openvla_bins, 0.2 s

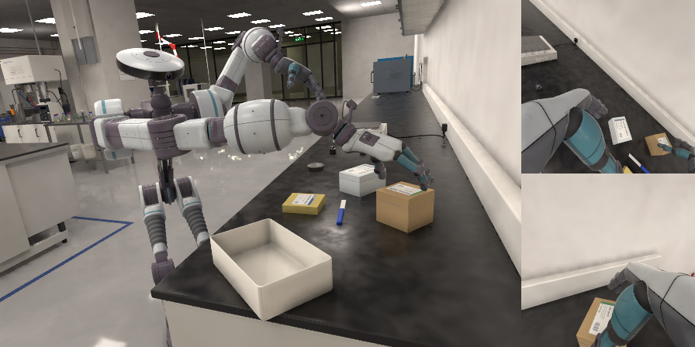R 362 8 876, 60 69 41, 49 10 -87, 113, tips 22 -9 153, 30 124 155, 6 125 154. L 165 -300 1235, 16 79 -59, -85 -19 -49, 119, tips 21 13 152, 30 -130 154, 6 -130 154. Camera 1260, -9 -96 -28

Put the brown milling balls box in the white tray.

132 142 133 128 128 128 238 128 129 128 128 127 128 128 128 128 128 128 128 128 128 128 255 128 128 128 128 128 128 128 128 128
